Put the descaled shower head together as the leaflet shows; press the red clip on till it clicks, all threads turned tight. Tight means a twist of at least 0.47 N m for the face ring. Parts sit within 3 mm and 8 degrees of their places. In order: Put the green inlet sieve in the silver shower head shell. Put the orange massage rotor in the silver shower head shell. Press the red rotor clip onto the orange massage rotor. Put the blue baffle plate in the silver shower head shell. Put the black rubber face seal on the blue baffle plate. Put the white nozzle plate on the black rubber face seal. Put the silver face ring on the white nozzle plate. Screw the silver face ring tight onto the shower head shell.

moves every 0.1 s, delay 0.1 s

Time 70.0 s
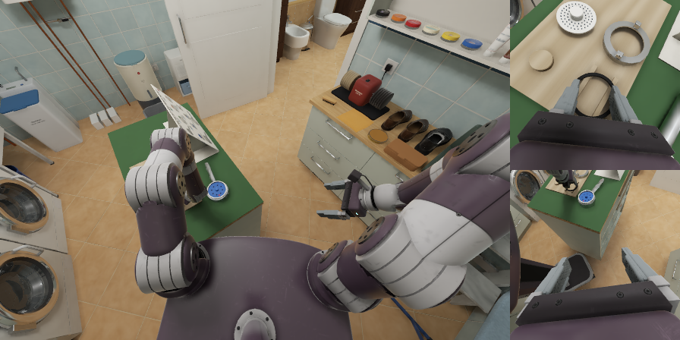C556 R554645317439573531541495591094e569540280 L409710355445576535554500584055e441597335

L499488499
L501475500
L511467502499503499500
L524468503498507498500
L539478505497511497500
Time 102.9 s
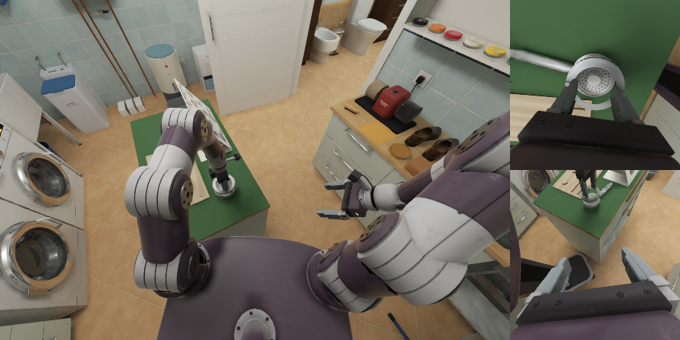C556 R554645317439573531541495591094e570540281 L461696363500600500537501407061e458577330

L511498500500505500500 B504495522
L512499500500505499500 B504494523
L512499500500505499500 B505494523
L512499500500504500500 B505494524
L513500501500505500500 B505494525
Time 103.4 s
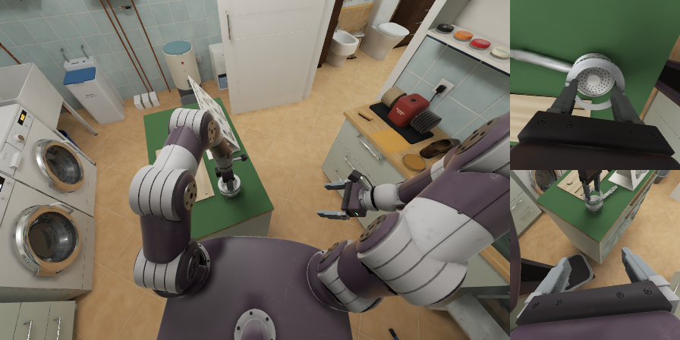C556 R554645317439573531541495591094e570540281 L468696364500600500528500404061e463578330

L513500500500505500500 B505494525
L513499499501505500500 B505494525
L512499499501505500500 B505493525
L513499499500505499500 B505493525
L513499499500505499500 B505494525
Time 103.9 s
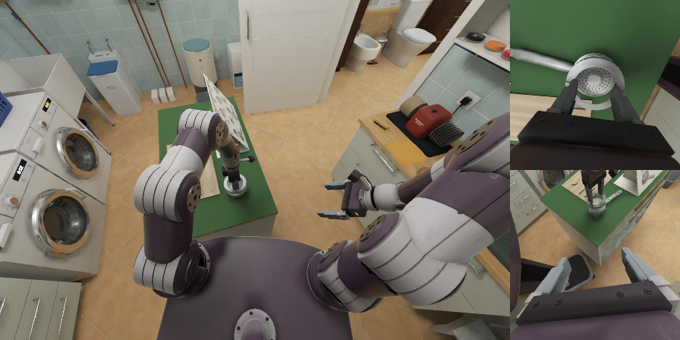C556 R554645317439573531541495591094e570540281 L475696364500600501519501402061e467578329

L513499498500505500500 B504494525
L512499498500505500500 B504494525
L513499497500505500500 B505493526
L513499497500505500500 B505494525
L513499498500505499500 B505494525
